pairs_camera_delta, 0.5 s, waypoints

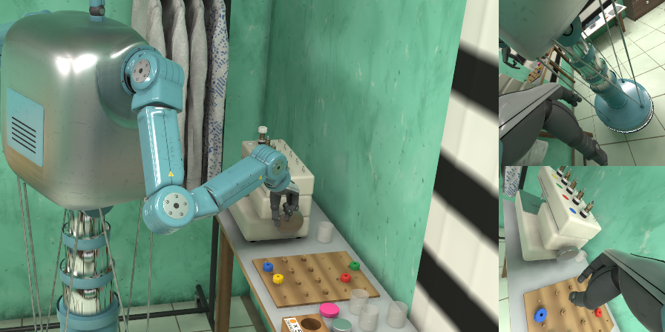R 84 136 1846, -6 92 40, 63 -27 73, 12, tips 15 28 124, 15 66 125, 7 43 74. L -517 34 2173, -13 88 45, -61 -43 67, 96, tips 15 12 123, 21 -106 124, 4 -106 125. Base. Camera 1752, 6 -92 -40

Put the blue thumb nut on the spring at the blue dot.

R: position x=-33 y=+102 z=-2 rotation rx=-0.1 ry=+0.0 rz=+0.0 grip=-1 thumb thumb_x=+0 thumb_y=+0 thumb_z=+0 index index_x=+0 index_y=+0 index_z=+0 middle middle_x=+0 middle_y=+0 middle_z=+0 | L: position x=+0 y=+0 z=+0 | base forward=+0 left=+0 turn_left=+0.0
